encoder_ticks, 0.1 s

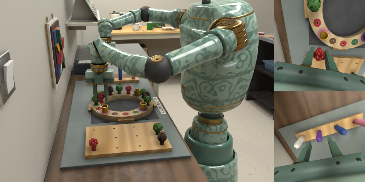R joints 105 61 -106 94 -116 95 99, 502 -374 137, 0 0 -100, -100 8 0, 48. L joints 80 21 -72 80 112 -121 -4, 550 112 119, 0 0 -100, -99 16 0, 31. Torso joints 307. Base. Camera 564 1165 557, -14 -92 -36, -99 16 0
3242,2742,836,3120,727,3125,3172,48,2954,2288,1234,2953,3324,671,2007,31,307,0,0,2048

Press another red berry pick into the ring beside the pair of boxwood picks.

3242,2743,837,3120,728,3125,3172,48,2962,2189,1221,2857,3289,700,2040,0,307,0,0,2048
